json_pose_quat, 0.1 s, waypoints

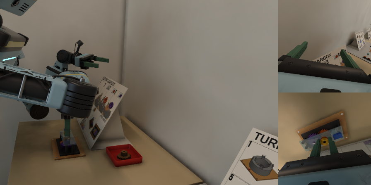R 357 49 70, 0 0 -100, 1 100 0, 25. L 515 264 348, 84 -53 -6, -54 -82 -18, 110. Base. Camera 367 -894 428, 29 94 -19, 96 -28 7
{"right": {"position": [0.357, 0.049, 0.070], "rotation": [0.001, -0.004, -1.000, 0.000], "gripper": 0.025}, "left": {"position": [0.515, 0.264, 0.348], "rotation": [0.131, 0.678, -0.265, 0.672], "gripper": 0.110}, "base": [0.000, 0.000, 0.000]}

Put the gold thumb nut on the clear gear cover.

{"right": {"position": [0.357, 0.048, 0.068], "rotation": [-0.001, -0.404, -0.915, 0.001], "gripper": 0.021}, "left": {"position": [0.515, 0.265, 0.348]}}
